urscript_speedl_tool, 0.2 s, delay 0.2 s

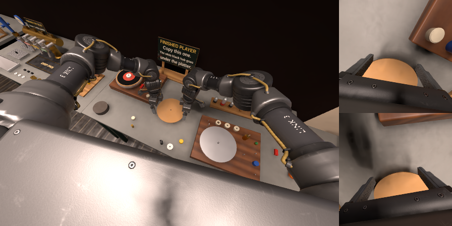R 104 693 407, -3 100 1, -23 0 -97, 110. L -84 693 450, 2 100 -1, 23 1 97, 110. Base. Camera 753, 0 87 49, 100 0 0

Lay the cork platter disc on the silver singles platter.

speedl(in_tool([-0.005, 0.000, 0.016, 0.00, 0.00, 0.00]), a=5) # right
rq_move(0) # right
speedl(in_tool([-0.003, 0.002, 0.016, 0.00, 0.00, 0.00]), a=5) # left
rq_move(0) # left
set_base([0.000, 0.000, 0.00])
